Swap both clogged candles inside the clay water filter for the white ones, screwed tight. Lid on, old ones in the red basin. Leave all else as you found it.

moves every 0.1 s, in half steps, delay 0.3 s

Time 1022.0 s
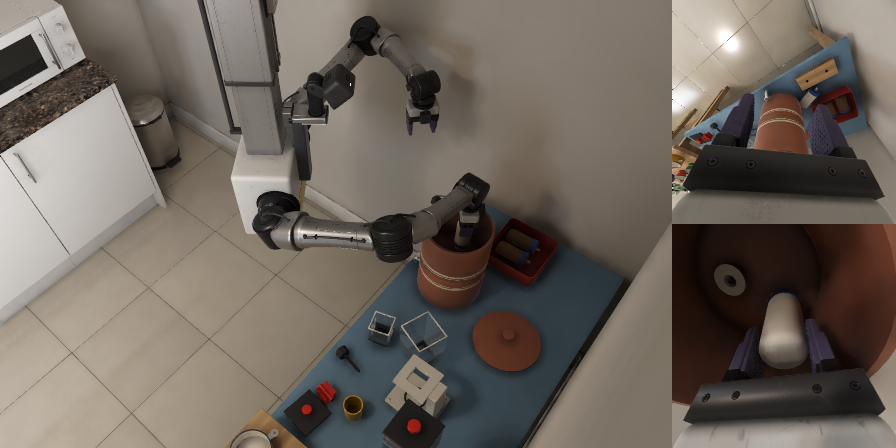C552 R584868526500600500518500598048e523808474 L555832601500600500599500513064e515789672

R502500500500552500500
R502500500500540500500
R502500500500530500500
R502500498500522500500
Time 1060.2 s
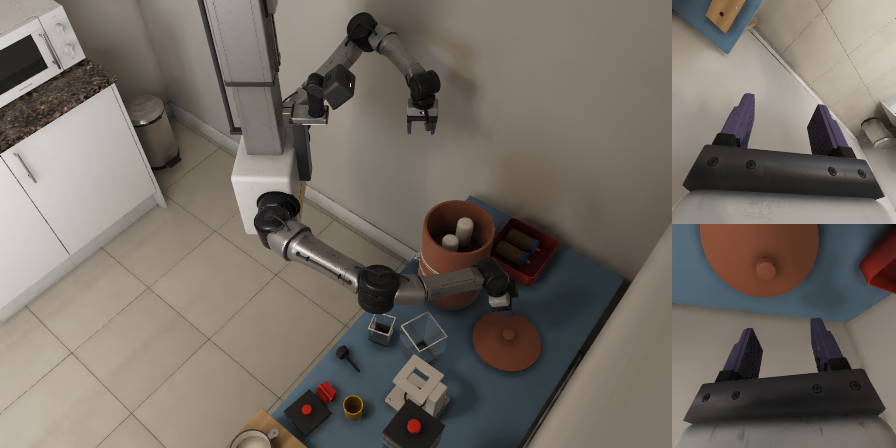C552 R611889466543590500512494599059e512832448 L555832600500600499400500509064e512785671

R499534492497494494500
hold
hold
hold
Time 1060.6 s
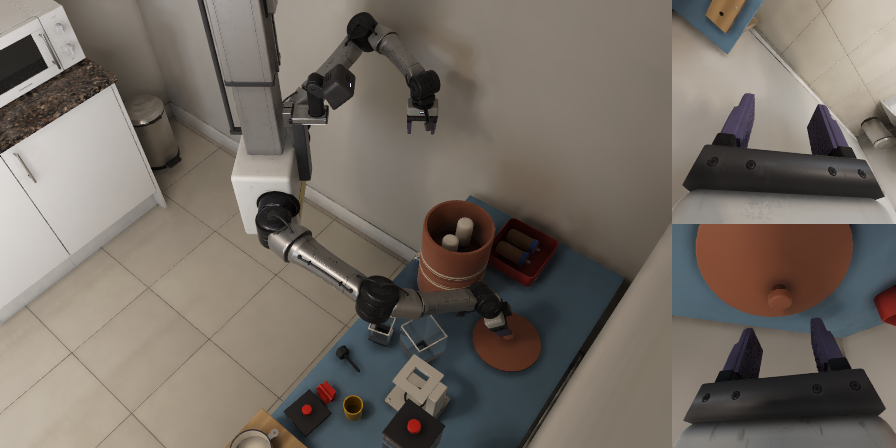C552 R611909462549587501499499600059e512843448 L555832600500600499400500509064e512785671

R512518501
R524538500
R532552501
R534556501
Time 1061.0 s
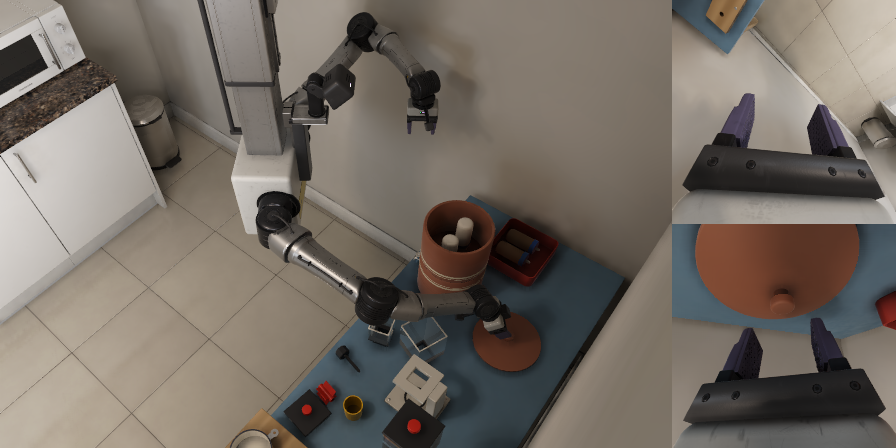C552 R611911462550586501499500600059e512843447 L555832600500600499400500509064e512785671

R530550501
R522538500
R512522499
hold
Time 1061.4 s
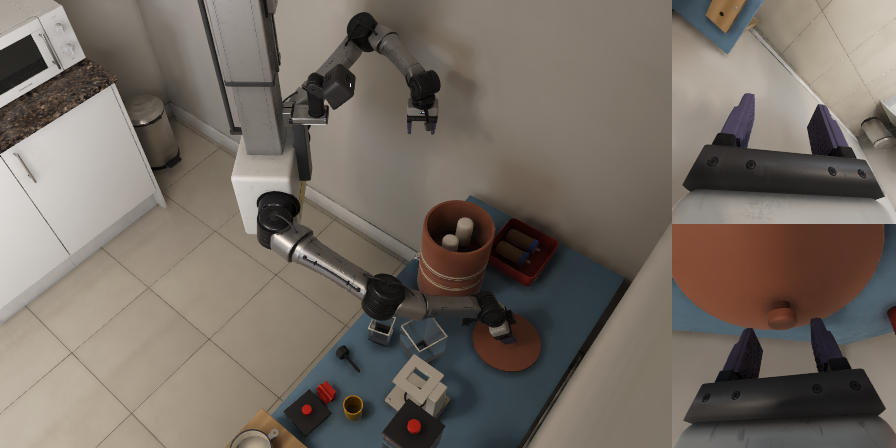C552 R617921462550586501499500600059e517852457 L555832600500600499400500509064e512785671

hold
R500498498498500500460
R500498500500500500460
R500500502500500500460
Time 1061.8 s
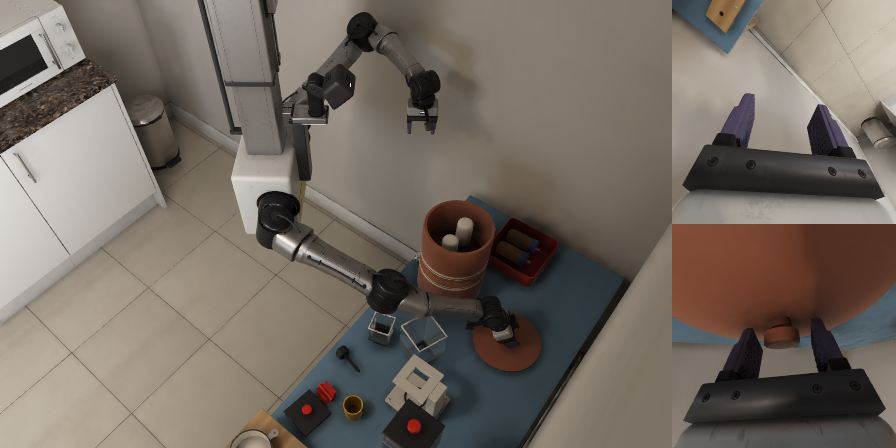C552 R620926462550586501499500600059e520858464 L555832600500600499400500509064e512785671

hold
R500500500500500500460
R500500500500500500460
R500500500500500500464
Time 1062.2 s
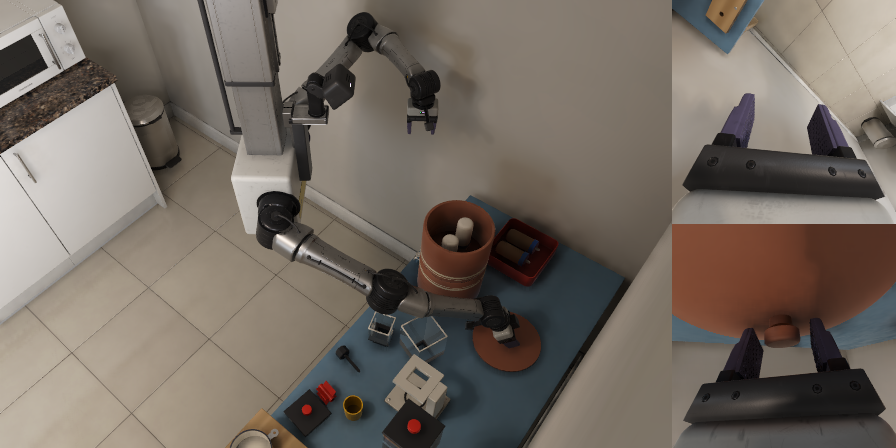C552 R620926462550586500499500600053e520858464 L555832600500600499400500509064e512785671

hold
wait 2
R500472500
R500440500
R504402498
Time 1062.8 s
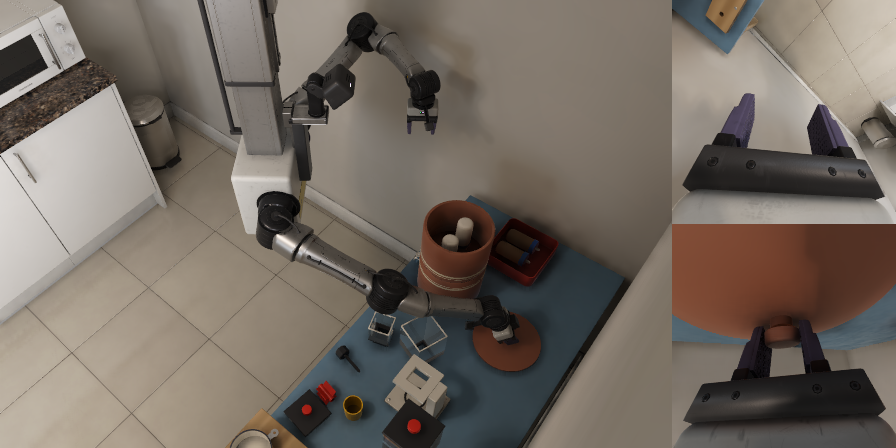C552 R620926462550587500499500600035e520858464 L555832600500600499400500509064e512785671

R504380496
R504372498e491420471
R502374500
R502374502
